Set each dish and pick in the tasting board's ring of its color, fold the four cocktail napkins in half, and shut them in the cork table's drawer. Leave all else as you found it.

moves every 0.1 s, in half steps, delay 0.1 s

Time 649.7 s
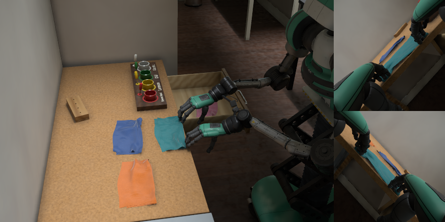C534 R522742590459591495415460465074t515501624i521589626m504592625r487593622l472593608e629726652 L528742548459591495591540488076t515499625i521408625m504408625r487408622l472407608e624701480

R498482498i501498500 L498482500500502496500
R494466497500500496500i500499500 L492466497500502496500m500500499
R488458499501502492500i499503499 L488460499501502492500i500497500m500499500
R484462498502502486500i499504499 L486464498500500486500i500495500m500498500
R482468498502500482500 L484466498502500480500
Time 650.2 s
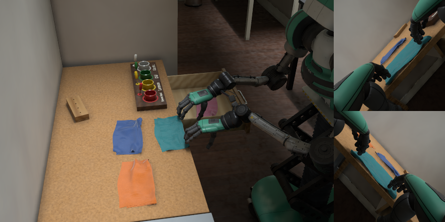C534 R521736590463593496414464465074t515501624i521589626m504592625r487593622l472593608e625725651 L527736547463593495592536487074t515499625i521411626m504409625r487408622l472407608e622699479

R482466498502500480500i500502500 L482464498502500480500
R482466498502500482500 L482466498502500482500
R484470498504500484500 L484470498502500486500
R488478499503500488500 L488478501501500488500
R492484499501500492500 L494486501501500492500e486484502
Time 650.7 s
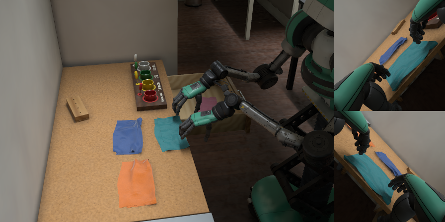C534 R517728590479598498409479464076t515501624i521592625m504592625r487593622l472593608e611720646 L523728547479598497597521488076t515499625i521408626m504408625r487408622l472407608e614693482

L496492500500500496500
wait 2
R500498500
hold
R500500500
R502504500498500502500 L502502500502500502500
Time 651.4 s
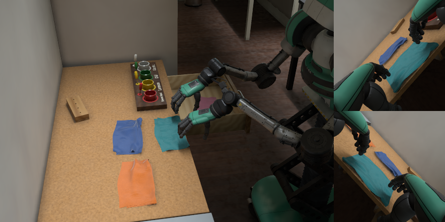C534 R517727590480598498409481464076t515501624i521592625m504592625r487593622l472593608e610719646 L522727547480598497597519488076t515499625i521408626m504408625r487408622l472407608e613691481

R504508499497500506500 L504508500501498506500
R508516499495502511500 L506516501502496512500
R510520499490504515500 L506522503506496517500
R510526501488506517500 L506526503508494519500
R510526499488506519500 L506526503505494521500
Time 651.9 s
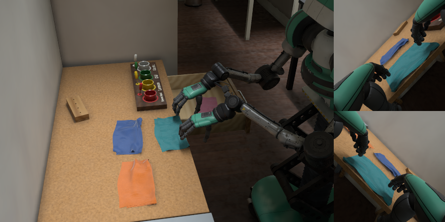C534 R518730589472596493410472467076t515501624i521592625m504592625r487593622l472593608e615722647 L523730547472596500596528491076t515499625i521408626m504408625r487408622l472407608e616694481

R508530499490506517500 L508528503506494519500
R508532499492504513500 L508530503504496517500
R506534499495502507500 L504534500
R504536499 L502536500
R502530500 L500528500
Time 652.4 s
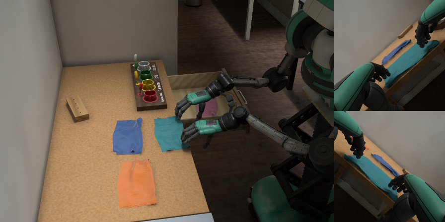C534 R519738589462592488413460473076t515501624i521592625m504592625r487593622l472593608e626726648 L524738548460592502591540495076t515499625i521408626m504408625r487408622l472407608e622701481

R500520500 L502520500
R500508500
hold
L500500502
hold
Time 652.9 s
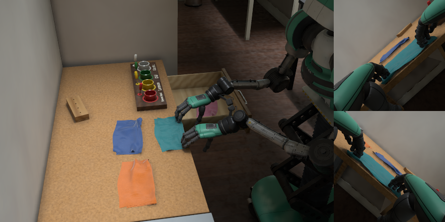C534 R519742589462592488413460473076t515501624i521592625m504592625r487593622l472593608e627726648 L524741548460592502591540495076t515499625i521408626m504408625r487408622l472407608e623702482

L500500500
hold
R500500500m501500501
R498502500 L500502500
R496504500 L500504500
R496504500 L500504500
R496504500m499500500 L500504500
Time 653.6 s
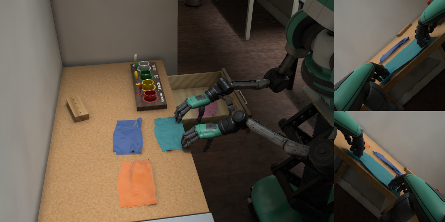C534 R519742589462592488413460473076t515501624i521592625m505593626r487593622l472593608e627726648 L524742548460592502591540495076t515499625i521408626m504408625r487408622l472407608e623702482

hold
R498504500m499500499
hold
hold
Rm500499500 L500502500i501500500m500501501
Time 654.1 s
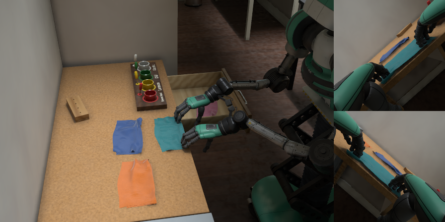C534 R518742589461591488413460472076t515501624i521592625m504593625r487593622l472593608e627726648 L524742548460591502591540495076t515499625i521408626m504407625r487408622l472407608e623703482

hold
R502502500 L502502500
hold
R506504501m500499501 L506502501
R506502501 L506502501i499500500m500502500
R508502501m500498501 L508502501
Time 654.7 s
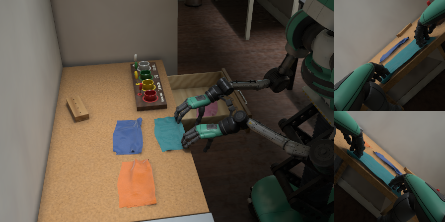C534 R519742589461591488413459473077t515501624i521593625m504594625r487593622l472593608e627726648 L525742548460591502591540495077t515499625i522407626m504406626r487408622l472407608e624703482

Ri500498501m500496500 Lm500503499
R504502500 L504502500m500504499
Li500501500
Ri500497500m501496500
Rm501496500
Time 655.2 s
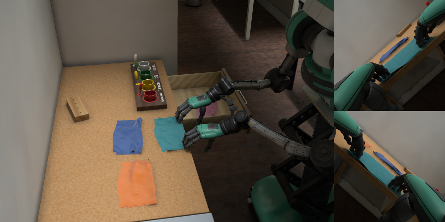C534 R520742589461591488413459473077t515501624i521594626m504594625r487593622l472593608e628726648 L526742548460591502591540495077t515499625i521407625m504407625r487408622l472407608e624703481

Rm501495500
Ri500497500
Rt500503500i500496500r500498500l500497501 Lt500498500i500503500m500505501r500502500l500503501
R500496500t500508500i500492500m500491500r500492500l500491501 L500494500t500492500i500508500m500509501r500508500l500508501
R500488500t500512500i500488500m500488500r500489500 L498486500t500489500i500512500m500513500r500511500l500510501
R494474499t500510500i500489500m500488500r500489500l500496500 L494472499t500489500i500511500m500512500r500510500l500504500
R490462501t500504500i500498500m500499500r500495500l500499500 L488462499t500496500i500502500m500501500r500504500l500502500
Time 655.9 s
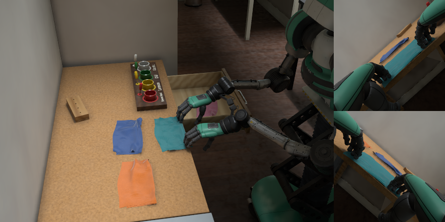C534 R520740589462592488413460472055t515512624i521581625m504583625r487583622l473584609e627726648 L525740548460592502592540495056t515489625i521418625m504418625r487418622l472417609e624702481

R486464500503500494500i500499500m500499500l500498500 L486464498501500494500t500501500i500501500m500501500r500501500l500501500
R486476500504498486500t499500500i500499500m500499500r500497500l500496500 L486476498500502486500t500501500i500501500m500501500r500502500l500503500
R484482498506496483500t500508499i500493499m500495499r500495500l500494500 L484484500500504482500t500492499i500506499m500505499r500506500l500506500
R482482500506496483500t500501500i500498500m500498500r500499500l499500500 L480482500500504482500t500498500i500502500m500502500r500501500l500501500
R480482500506498483500t500505500i500498500m500498500l500501500 L478480499498504482500t500496500i500502500m500502500l500499500
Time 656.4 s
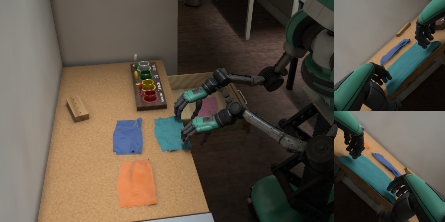C534 R517734589470595491410469470048t515516624i521578625m504580625r487577622l473579609e620724647 L522734548468595502595532494049t515485624i521422625m504421625r487422622l472421609e620699481

R478480499506498483500t500498500i500502500 L478478499498504482500t500502500i500498500m500499500
R476478499506496485500i500501500 L476480497498504482500e466470512
R474478499506496485500 L472480497500504482500t500501500
R470484498506496483500 L470484496500502482500
R464490498506496483500 L466488498500502484500
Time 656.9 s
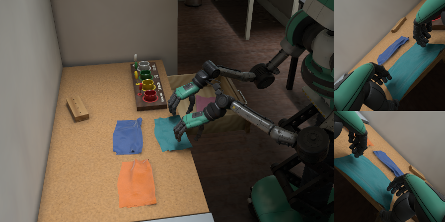C534 R511730589484599495407483466049t515515624i521579625m504579625r487579622l473581609e608718644 L516729547484599502598516490050t515486624i521421625m504420625r487420622l472419609e611692484

R458496497506496483500m500501500e443456489 L460494495498504484500
R454498496506498485500e440448495 L457498493498504482500
R452500498506498485500e443446489 L455500492498504482500
R452502496506496485500e446442481 L454500494498504484500
R454502494506496485500e448438479 L456500495498504484500
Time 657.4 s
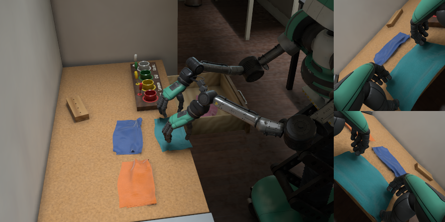C534 R500729588501600500407501462049t515515624i521579625m504580625r487579622l473581609e591704639 L505729546501600500599499487050t515486624i521420625m504420625r487420622l472419609e601685495

R458502497506496485500 L460502495498504484500
R466512498505498489500 L468510494498502488500
R474520497503498494500 L474520495499502494500
R486528498502500498500 L484528496
R494528499 L494528499
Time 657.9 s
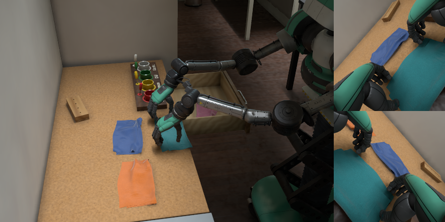C534 R492732587510599504409511460049t515515624i521579625m504580625r487579622l473581609e584694633 L498732544511599499598489485050t515486624i521420625m504420625r487420622l472419609e595681506

R500524502 L500522500
R500514500 L500514500
R500506500 L500508500
hold
hold
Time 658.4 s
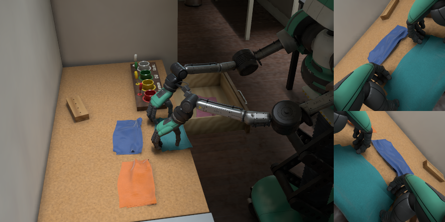C534 R492736587510599504409511461049t515515624i521579625m504579625r487579622l473581609e584694632 L498736544510599499598490485050t515486624i521420625m504420625r487420622l472419609e595682508

Ri500501500
hold
R502502500m499500500 L502500498
R504502500 L504502499
R506504501 L506504501
R506504501 L506504501
R506504501i500500501 Lm500501500
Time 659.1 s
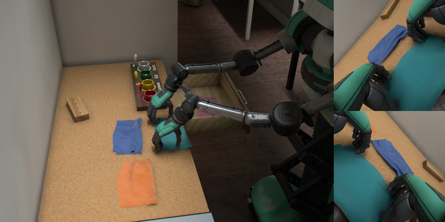C534 R492736587509599504409510461050t515515624i521580625m503580625r487579622l473581609e585695632 L499737544510599499598490485051t515486624i521420625m504420625r487420622l472419609e595683507

L504504500
Ri501499501m501499501 Li501501501
R502504500m501499500
R502504500i501498500
hold
Rm500501500
R504502500i501497499
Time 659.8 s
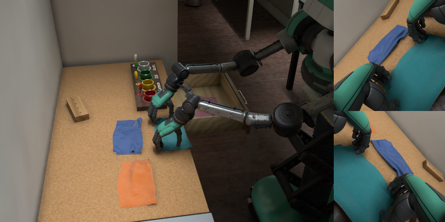C534 R493736587509599504408510461050t515515624i521581626m504579625r487579622l473581609e585695633 L499737544509600499598490485050t515486624i521420626m504421625r487420622l472419609e596683506

R508502501 L506504503i500502500
R512502501 L508502503
R514502502i501498500 L510502503
R516502502m500499500 L512502501
R516502502i500500501m500498500 L512504501i501503499
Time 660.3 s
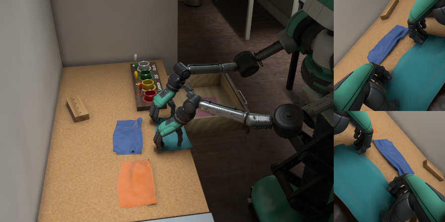C534 R495736587509599504409510461050t515515624i522578625m504581625r487579622l473581609e586697634 L500737545510600499598490485050t515486624i521420626m504421625r487420622l472419609e596684505

R516502502i499501500m500497500 L510502499
R514502502i499501500 L510502501
R514502502m500499500 L510502501
R514502502 L510502501
R512502503m500501500 L508502501i499500500
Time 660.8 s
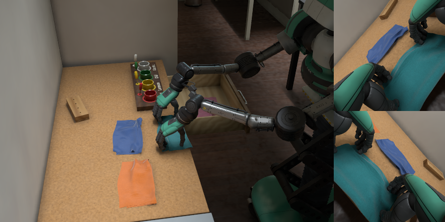C534 R498736588509599504409510461050t515515624i521581625m504579625r487579622l473581609e588700636 L502737545510600499598490485050t515486624i522422625m504420625r487420622l472419609e597685503

R510502503i500497500 L506502501i499499501
R506502501i500496500 L504502500
R504502500 L504502500m501501501
Ri500496500
Ri500496500
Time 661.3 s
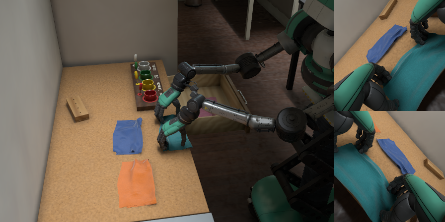C534 R500736588509599504409510461050t515515624i521580625m504579625r487579622l473581609e589701637 L503737545510600499598490485050t515486624i521421626m504421625r487420622l472419609e598685502

L500502500498500498500
hold
Lm499500500
Lm499500499
Li500500499
R498502500 L498502500
R492502499 L494502499
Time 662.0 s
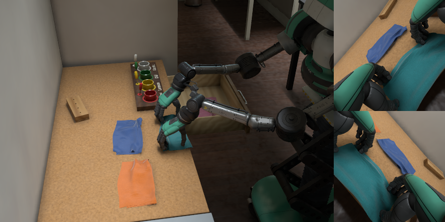C534 R500736588509599504409510461049t515515624i521579626m504579625r487579622l473581609e589701637 L503737545510599499598490485050t515486624i521421625m504421625r487420622l472419609e598685502

R484502500 L488502499
R478502499 L482502496
R476502499 L480502496i500498501m501499501
R478502497i500502500 L482502498
R484504498i500504500 L488502499i500497501
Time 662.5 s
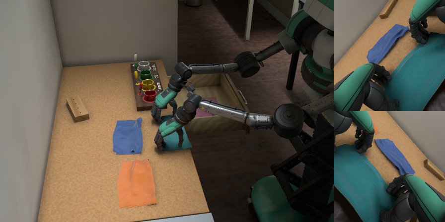C534 R496736588510599504409511461046t515515624i521574625m504578625r487579622l473581609e587698635 L500737545511599498598489485048t515486624i521423625m504422625r487420622l472419609e596684505

R490504499i500505500 L492504499i500496501m500498501
R494502499i500506500m500503501
Ri500507500 Li500495500
Ri500506500 L498504500i500494500m500497501
Ri500505500m499504501 Li500493500
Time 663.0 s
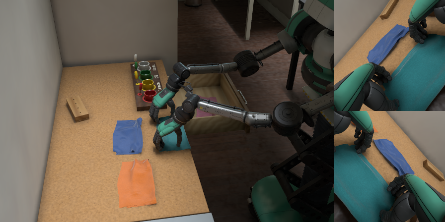C534 R494736587510599504409511461048t515515624i521579625m504578625r487579622l473581609e586696633 L499737544510599498598490485048t515486624i521422625m504422625r487420622l472419609e595683507

Ri500504501 Lm499496500
hold
Rm500504501
Li501496500
Lm500498501
R498504500498500502500 L498504500502500502500
R500502500497500506500i500502500 L500502500501498506500
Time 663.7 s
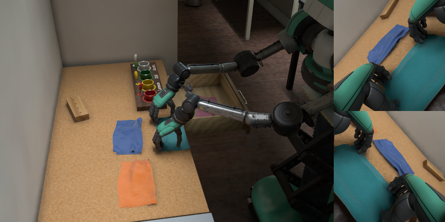C534 R494736587509599504409510461050t515515624i521580625m504579625r487579622l473581609e586696634 L499737544510599498598490485051t515486624i521420625m504420625r487420622l472419609e595683507

R500500500494502513500 L500500500502498514500
R502496500491504521500e524532535 L502496498503498523500
R504494500489504527500i500499500m500501500 L504494499504496531500i499502500m500499500
R504494499486502531500i500498500m500499499 L506494501504496533500i499504500m500501499
R502498498486502529500m500497499 L505498505504498531500m500502499
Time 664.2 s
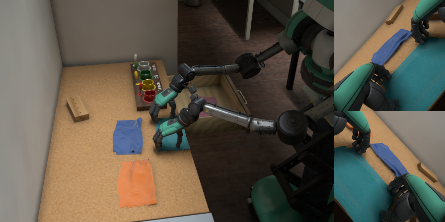C534 R494736587496600499407496463052t515515624i521582625m504582626r487579622l473581609e590703640 L498736544495600501599505487053t515486624i522417625m504418626r487420622l472419609e600688499

R500500500489502525500i500498500 L501500504503498525500
R500502498494500517500i500499500 L500502502504498519500
R500502498497500512500 L500502500502498512500
hold
L500504500500500502500
